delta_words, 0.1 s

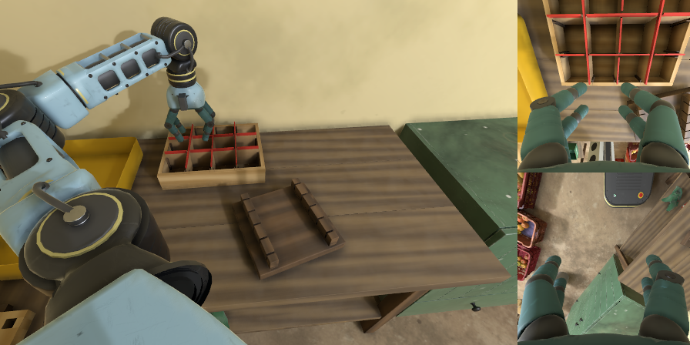R 422 236 -13, 0 100 0, -66 0 75, 112, tips 19 -66 131, 19 66 131, -19 66 131, -19 -66 131. L -168 379 523, -2 100 -1, 100 2 8, 45, tips 19 31 131, 19 -30 131, -19 -31 131, -19 31 131. Head 49 45. Camera 1358, 0 71 71, 100 0 0

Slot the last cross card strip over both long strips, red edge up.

done
